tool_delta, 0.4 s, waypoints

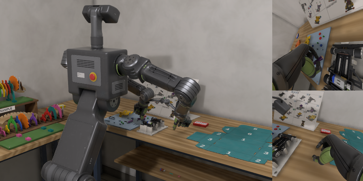R 232 617 1696, -28 86 44, 67 -15 73, 17, tips 15 24 124, 15 70 125, 7 44 74, -10 40 66, -21 39 60. L 25 626 1845, -21 98 2, 10 4 -99, 3, tips 18 -33 107, 19 -58 108, 6 -45 63, -10 -42 56, -22 -42 51. Base. Camera 664, 0 23 97, 100 0 0

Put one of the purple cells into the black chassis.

R500500500t500500500i500500500m500499499r500500500l500500499 L512509487512502547497t501497498i501504497m500501501r500500500l501500500 B500500500
